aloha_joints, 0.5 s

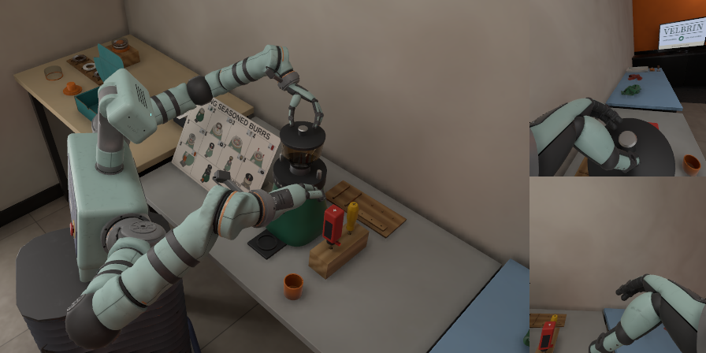R joints 88 137 -43 107 153 -63 44, 397 -404 524, 43 45 -78, 90 -21 37, 75, tips 13 -5 105, 18 83 106, 3 84 106. L joints 99 41 -38 69 123 -87 56, 605 -1 393, -29 -55 -78, -85 52 -5, 49, tips 13 -8 105, 18 -70 106, 4 -69 105. Torso joints 173. Base. Camera 84 -1029 1193, 28 70 -66, 93 -36 1
[1.728, 0.708, -0.672, 1.201, 2.154, -1.513, 0.978, 0.60, 0.013, -0.008, 0.105, 0.018, -0.070, 0.106, 0.004, -0.069, 0.105, 1.541, 2.393, -0.746, 1.862, 2.663, -1.105, 0.761, 0.94, 0.013, -0.005, 0.105, 0.018, 0.083, 0.106, 0.003, 0.084, 0.106, 0.173, 0.000, 0.000, 0.000]

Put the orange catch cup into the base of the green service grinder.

[1.637, 0.910, -0.590, 1.402, 2.187, -1.503, 1.006, 0.61, 0.013, -0.008, 0.105, 0.018, -0.070, 0.106, 0.003, -0.070, 0.105, 1.540, 2.393, -0.744, 1.864, 2.661, -1.103, 0.764, 0.94, 0.013, -0.005, 0.105, 0.018, 0.083, 0.106, 0.003, 0.084, 0.106, 0.173, 0.000, 0.000, 0.000]
